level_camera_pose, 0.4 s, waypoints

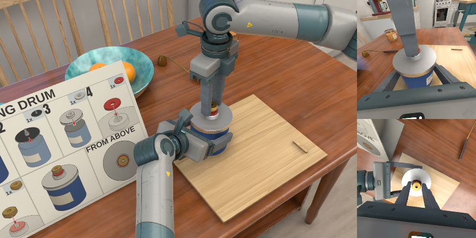R 79 634 673, 0 100 0, 62 0 79, 38. L 80 723 676, 53 47 71, 80 0 -59, 103. Camera 786, -1 71 70, 100 1 0
R520658418500600500562500579038 L520681419553547571580500441103

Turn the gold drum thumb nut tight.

R520658418500600500471500596038 L520681419553547571580500441093
